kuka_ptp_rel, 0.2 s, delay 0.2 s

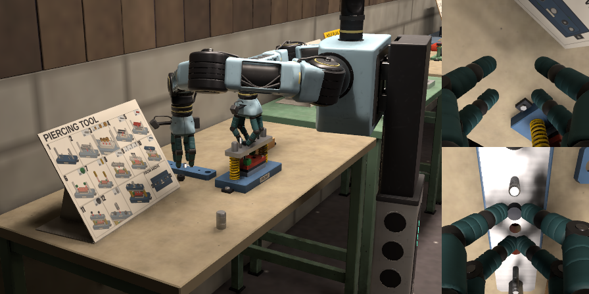R joints 81 31 -87 118 -98 92 -83, 364 -50 133, 0 0 -100, 99 -17 0, 9, tips 19 -13 131, 19 12 131, -19 7 132, -19 -5 132. L joints 102 39 -113 99 -83 74 2, 483 161 120, 0 0 -100, 58 -82 0, 34, tips 18 25 131, 19 -25 131, -19 -25 131, -19 25 131. Torso joints 739. Base. Camera -237 1608 665, 37 -88 -30, -92 -38 -1

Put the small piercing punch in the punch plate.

R: GRIP(16.6)
R: SET_thumb({thumb_x 0.0, thumb_y -4.8, thumb_z 1.6})
R: SET_index({index_x 0.0, index_y 5.5, index_z 0.1})
R: SET_middle({middle_x 0.0, middle_y 4.5, middle_z -0.8})
R: SET_ring({ring_x 0.0, ring_y -4.6, ring_z -0.8})
